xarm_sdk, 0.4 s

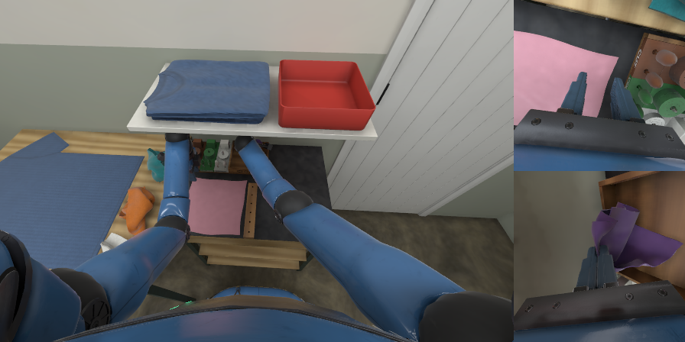R 773 71 104, 75 0 -66, -66 0 -75, 5. L 589 296 72, 0 0 -100, 100 0 0, 38. Head 3 54. Camera 103 4 794, 58 3 -81, 5 -100 0
right.set_servo_cartesian([772.8, 70.7, 104.5, -131.6, -0.1, -90.3])
right.set_gripper_position(43)
left.set_servo_cartesian([588.6, 296.1, 72.2, 180.0, -0.1, 90.1])
left.set_gripper_position(343)
head.move(2.9, 54.4)

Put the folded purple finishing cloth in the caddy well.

right.set_servo_cartesian([755.9, 72.5, 89.9, -134.4, -0.2, -90.0])
right.set_gripper_position(39)
left.set_servo_cartesian([588.5, 295.9, 72.3, 179.9, -0.1, 90.1])
left.set_gripper_position(348)
head.move(3.1, 54.4)
